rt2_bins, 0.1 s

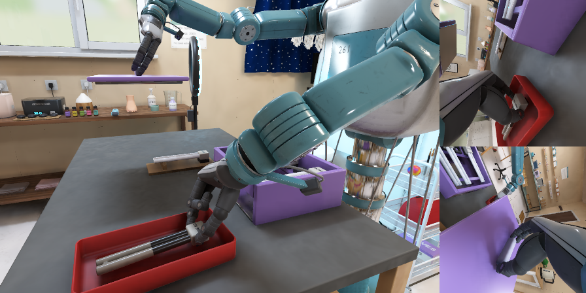R 703 -145 1106, 48 -1 -88, 2 100 -1, 64, tips 16 8 125, 21 86 125, 4 87 125. L 662 208 856, 49 4 -87, -8 100 -1, 16, tips 15 -24 124, 15 -66 125, 6 -45 63. Base. Camera 752 540 1100, -35 -89 -30, -93 37 0

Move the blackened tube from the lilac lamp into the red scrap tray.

0 128 128 128 128 128 128 125 128 128 128 128 128 128 128 128 128 128 128 128 128 128 128 216 128 131 129 127 125 129 128 128 128 128 128 128
